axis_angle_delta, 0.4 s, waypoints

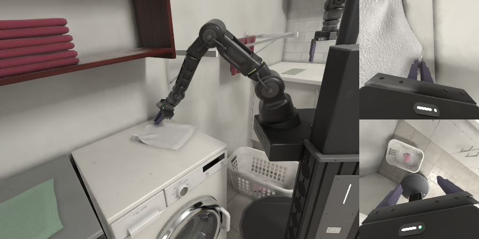R 434 -197 1144, 0 0 -100, 0 -100 0, 110. L 266 757 885, 26 61 -74, 74 36 56, 11. Camera -745 458 1377, 89 14 -43, 11 -99 -10

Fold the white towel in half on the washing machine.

right position: 0.0 0.0 0.0; rotation: 0.84 -0.55 -0.03 0.1
left position: 1.1 0.0 0.7; rotation: -0.82 0.57 -0.02 0.1; gripper: 3.7
